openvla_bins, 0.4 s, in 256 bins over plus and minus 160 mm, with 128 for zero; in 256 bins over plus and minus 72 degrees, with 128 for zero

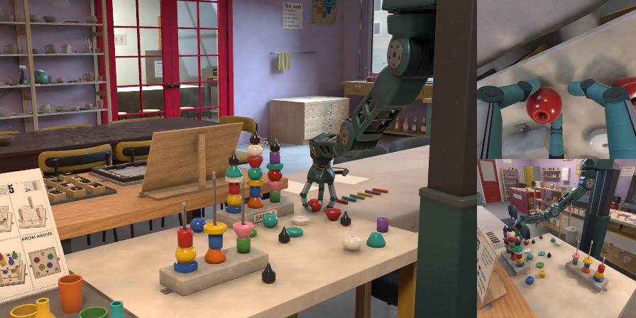R 276 165 1926, -3 97 23, -23 22 -95, 47, tips 0 -34 152, 23 13 150, -30 18 152. Base. Camera 549, -1 -98 -19

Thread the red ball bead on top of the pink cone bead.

127 114 125 128 128 128 50 128 129 128 127 127 128 129 127 128 128 128 128
